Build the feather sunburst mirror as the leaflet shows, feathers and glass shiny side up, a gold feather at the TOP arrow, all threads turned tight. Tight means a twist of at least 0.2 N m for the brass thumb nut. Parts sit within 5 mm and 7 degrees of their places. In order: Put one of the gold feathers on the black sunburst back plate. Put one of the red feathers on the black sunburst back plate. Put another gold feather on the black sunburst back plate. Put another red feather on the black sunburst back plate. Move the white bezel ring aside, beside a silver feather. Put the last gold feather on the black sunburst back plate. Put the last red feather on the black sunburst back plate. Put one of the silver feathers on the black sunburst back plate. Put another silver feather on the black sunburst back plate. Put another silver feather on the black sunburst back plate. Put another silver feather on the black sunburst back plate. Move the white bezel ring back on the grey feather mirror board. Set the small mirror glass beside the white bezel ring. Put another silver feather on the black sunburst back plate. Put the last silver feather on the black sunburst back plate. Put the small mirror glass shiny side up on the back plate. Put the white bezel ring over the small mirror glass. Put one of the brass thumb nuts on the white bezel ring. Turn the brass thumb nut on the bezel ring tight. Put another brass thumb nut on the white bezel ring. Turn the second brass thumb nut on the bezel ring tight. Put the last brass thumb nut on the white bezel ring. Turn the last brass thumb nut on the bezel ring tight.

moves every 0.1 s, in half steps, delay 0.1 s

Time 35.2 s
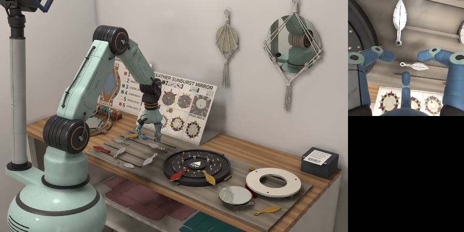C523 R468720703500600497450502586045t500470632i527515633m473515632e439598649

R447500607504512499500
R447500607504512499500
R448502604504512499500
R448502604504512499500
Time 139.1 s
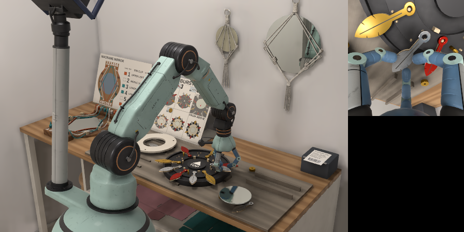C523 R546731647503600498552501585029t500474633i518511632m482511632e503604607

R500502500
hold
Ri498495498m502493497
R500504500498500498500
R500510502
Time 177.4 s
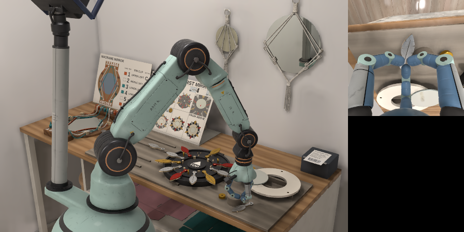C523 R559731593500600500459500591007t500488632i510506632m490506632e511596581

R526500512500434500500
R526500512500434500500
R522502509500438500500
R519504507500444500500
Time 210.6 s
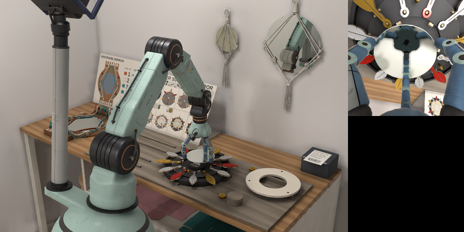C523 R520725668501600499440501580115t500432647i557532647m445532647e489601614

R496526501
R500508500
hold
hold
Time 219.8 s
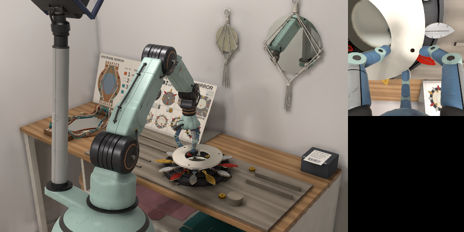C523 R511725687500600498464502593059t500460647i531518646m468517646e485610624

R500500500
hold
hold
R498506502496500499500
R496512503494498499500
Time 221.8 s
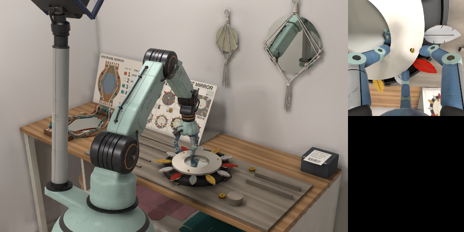C523 R510731688500600497463503593061t500458647i532518647m467518647e486613626

hold
R500500500502500500500
Rt500502500i502502500m498501500
hold
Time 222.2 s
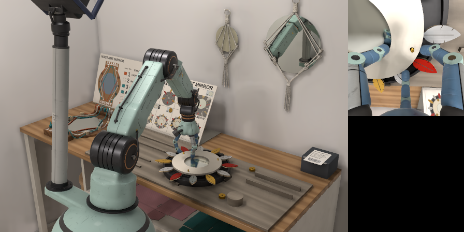C523 R510731688500600497463502593064t500457647i533518647m466518646e486613626

hold
R502478500i490495500m511495500
R510458499t500504499i496498499m505499499
R538454486500492500500t500508498i492495498m509496498
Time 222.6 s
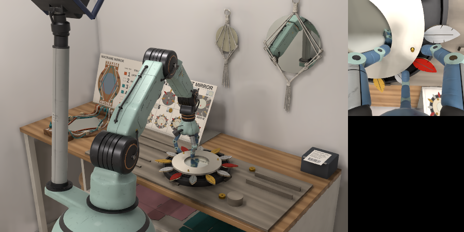C523 R511727688500600498463502593059t500459647i531518647m469517647e486610625

R571460474500484500500t500513497i490494496m510495496
R594476462500480502500t500509501i497498501m503498501
R603492457500478502500t500502502i499499502m501499502
R609498456500476500500t500501502i501501503
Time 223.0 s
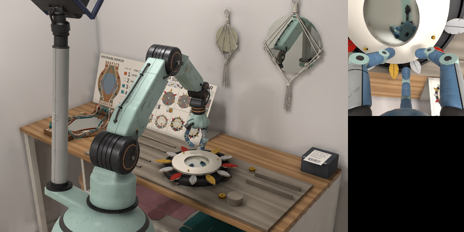C523 R527720681500600498452501588040t500471646i524514645m476514645e494609619

R609500456500474500500t500502500i498499500m502499500
R607502456500476500500t500507498i492496498m507496498
R611500456502476500500t500501500i499500500m501500500
R609500456502476500500
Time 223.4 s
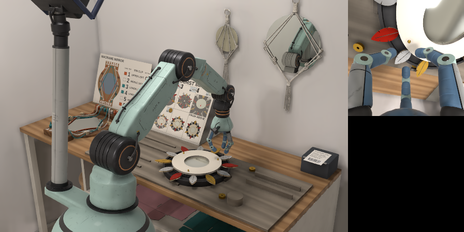C523 R551720672499600499436500577034t500474646i521512646m479512646e505614614

R609504458500476498500t500498501m497502501
R594520462500480498500
R574538469500484500500
R542544484500490498500i501500500
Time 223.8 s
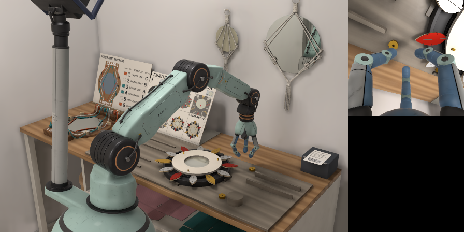C523 R573723663499600499424500565039t500472647i523514647m477514646e516624611

R515542494
R502524500502500498500
hold
hold
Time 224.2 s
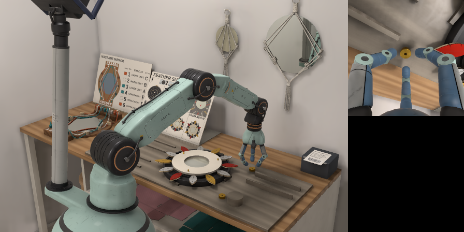C523 R577730662500600500422500563039t500472647i524514647m476514646e518628612

hold
R498508502
R501518504
R501526506
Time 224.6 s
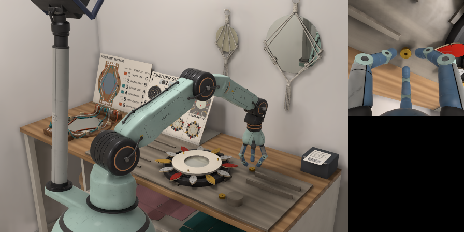C523 R577731662500600500422500563039t500472647i524514647m476514646e518629612

R501528504
R500524502
R500518500
R500510500
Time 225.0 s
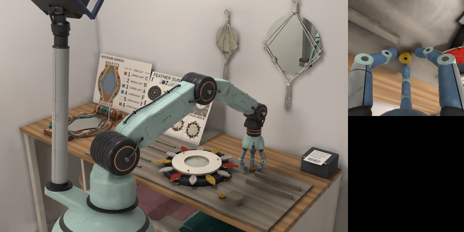C523 R577737663500600500422500563039t500472647i524514647m476514646e519633613

hold
hold
Rt500506500i495497500m504498500
hold
Rm504497500
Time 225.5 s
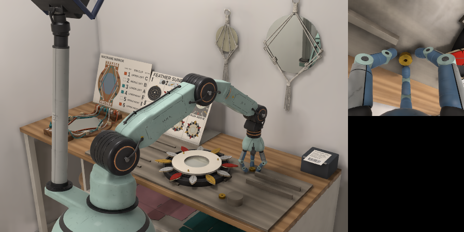C523 R577738663500600500422500563035t500475647i522513647m478513646e519633613

Rt500506500i495497500m504497500
Rt500505500i495497500m504497500
Rt500506500i495497500m504498500
Rt500501500i495497500m502499500
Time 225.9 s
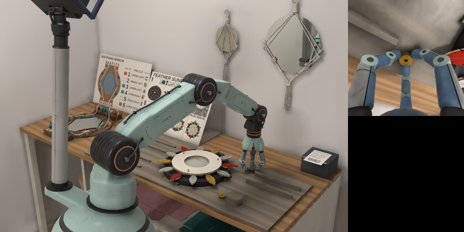C523 R577738663500600500422500563024t500481647i517510647m482510647e519633613

Rt500504498i496498498m504498498
Rt500507496i491495495m509495495
Rt500510495i489494493m511493494
Rt500507497i491495495m509495496
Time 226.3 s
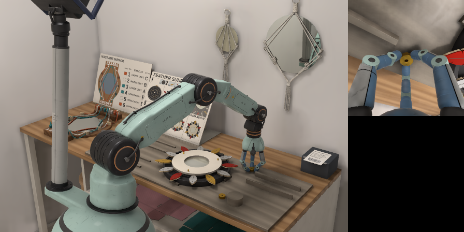C523 R577738663500600500422500563021t500482646i516509647m483510646e519633613

hold
hold
R500478500t500507497i491494495m509495496
R498452500
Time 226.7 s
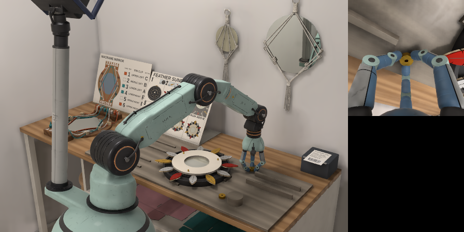C523 R577736663500600500422500563021t500482646i516509646m483510646e519632613

R486428504t500508497i490494495m510495496
R471420506500494502500m510495495
R461438508500464502500i489493495m511494495
R455466509498434500500t500509496i489493494
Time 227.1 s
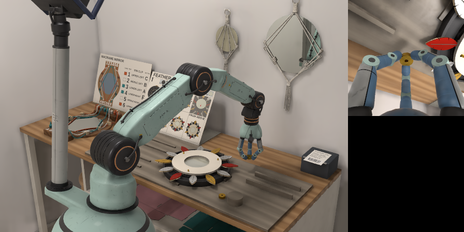C523 R572721664500600500415500553021t500482647i516509646m483510646e514620611

R443484512498420500500i488493494m512494495
R430492516500418502500m512494494
R426494517500418502500
R425492515500420502500
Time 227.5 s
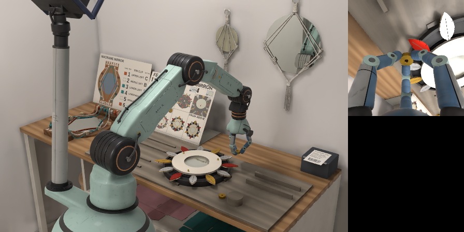C523 R558719667500600500400500494021t500483646i516509646m483509646e506612612

R429492514500426502500
R439494513500434500500
R453496511498448500500
R469498507498466502500
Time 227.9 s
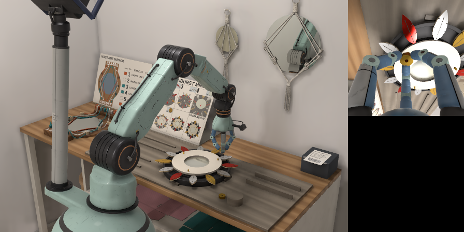C523 R544717670500600500415500447021t500483646i516509646m484509646e499606613

R484500504500484502500
hold
R500498500
R500498498500500500500
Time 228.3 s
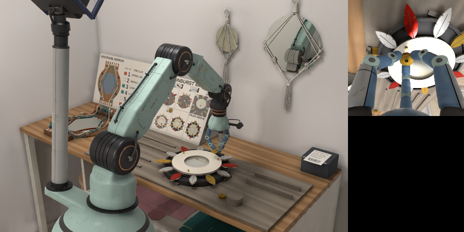C523 R542717670500600500419500441021t500483646i516509646m484509646e498606613

R500500500
R500502500
R500514500
R500526498
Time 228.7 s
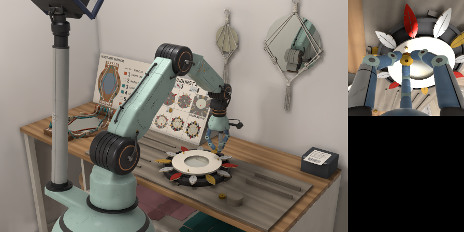C523 R542718670500600500419500441021t500483646i516509646m484509646e498606613

R500534498500498500500
R502534500
R500528500
R500518500
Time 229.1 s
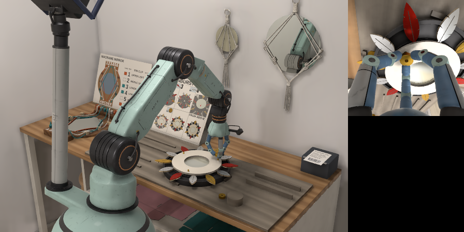C523 R542725670500600500420499440021t500483646i516509646m484509646e500610615

R500512500
R500508500
R500504500
hold
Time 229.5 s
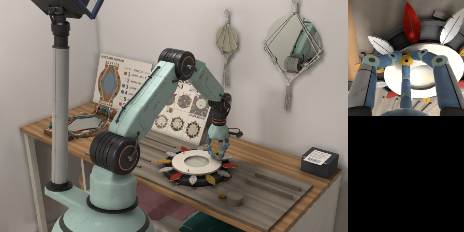C523 R542727670500600500420499440021t500483646i516509646m483509646e500611616

hold
R500500500500518498500
R500500500500538498500
R500500498502566500500
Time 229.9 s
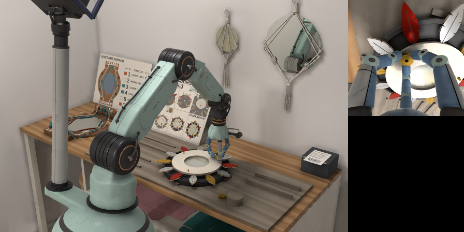C523 R542727670500600500412500452021t500483646i516509646m484510646e500611616

R500500498502592500500
R500500498500604500500m510493495
R500500498500606500500
R500500498500606500500
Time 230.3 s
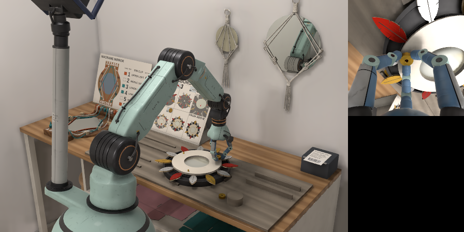C523 R542727670500600500403500525021t500483646i516508646m484510646e500610615

R500500498500606500500
R500500500500608500500
R500500500500606500500
R500500500500606500500
